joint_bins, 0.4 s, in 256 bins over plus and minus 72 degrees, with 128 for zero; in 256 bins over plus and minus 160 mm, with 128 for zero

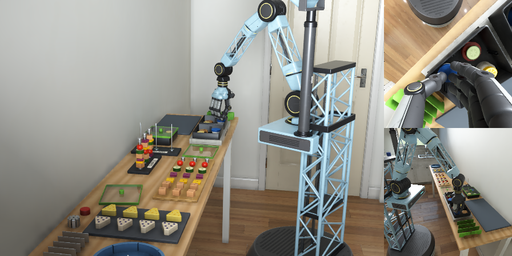R joints 4 20 1 123 2 37 -79, 586 -22 954, 1 3 -100, 28 96 3, 2, tips 0 -15 177, 30 13 179, 0 11 180, -30 13 178. Torso joints 476. Base. Camera -1099 2315 1688, 61 -75 -27, -77 -63 0

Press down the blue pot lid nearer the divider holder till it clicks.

128 124 128 127 128 133 129 11 128 132 123 128 127 127 128 133 126 128 128 128 129 128 128 128
